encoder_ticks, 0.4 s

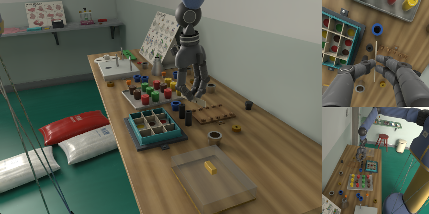R joints 81 56 -106 114 -68 -18 144, 644 -341 100, 8 0 -100, 100 2 8, 0, tips 0 -11 176, 15 10 178, -15 10 177. Torso joints 882. Camera 92 -931 460, 52 73 -45, 80 -60 -4
2975,2689,840,3342,1280,1848,3687,0,0,-11,176,15,10,178,-15,10,177,882

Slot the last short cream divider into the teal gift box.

2982,2710,823,3396,1293,1838,3521,0,0,-2,172,15,3,175,-15,3,174,881
